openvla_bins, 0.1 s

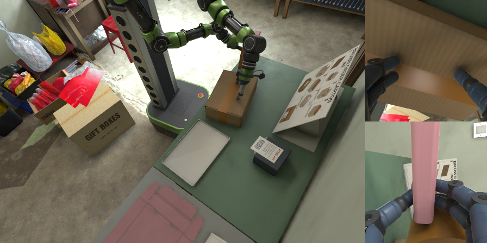R 391 -418 1246, 89 32 -31, -12 -49 -86, 16, tips 0 -18 145, 12 16 145, -12 13 145. L 277 -157 1104, -4 47 88, -19 86 -47, 72, tips 0 46 146, 12 -42 147, -12 -44 147. Base. Camera 1007, -16 -53 -84

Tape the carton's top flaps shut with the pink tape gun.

128 128 128 128 128 128 1 128 128 128 128 128 128 128 128 128 128 128 128 128 128 128 157 128 128 128 128 128 128 128 128 128 128 128 128
